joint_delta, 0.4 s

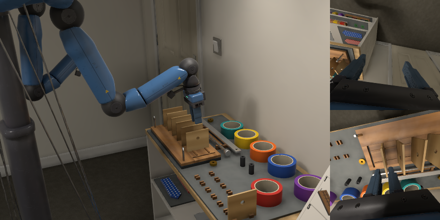R joints 15 13 101 0 -108 -2, 513 -332 171, 10 -3 -99, 23 97 0, 20. L joints 13 -16 137 9 -102 -23, 376 248 203, 33 -8 -94, 23 97 0, 94. Torso joints 828. Base. Camera -375 -1544 814, 48 79 -37, 84 -54 -7

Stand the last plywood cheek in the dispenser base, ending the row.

R500500501500499500500 L500500501500499500500 T502
